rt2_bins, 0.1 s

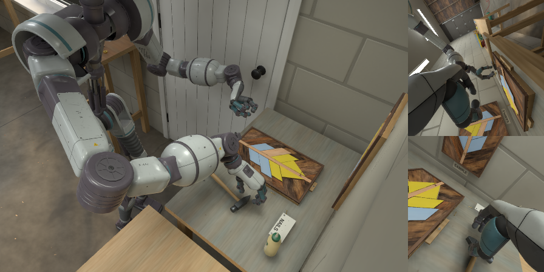R 700 -91 910, 4 1 -100, 98 -20 4, 42, tips 21 26 153, 34 89 155, 9 89 155. L 582 258 996, 94 -32 -13, 30 94 -15, 6, tips 24 -39 133, 26 -77 135, 9 -54 92. Base. Camera 787 -750 1897, -27 63 -73, 90 43 3

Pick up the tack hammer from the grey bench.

0 128 131 132 125 130 136 164 128 128 128 128 128 128 128 128 128 128 128 128 128 128 128 242 128 128 128 128 128 128 128 128 128 128 128 128
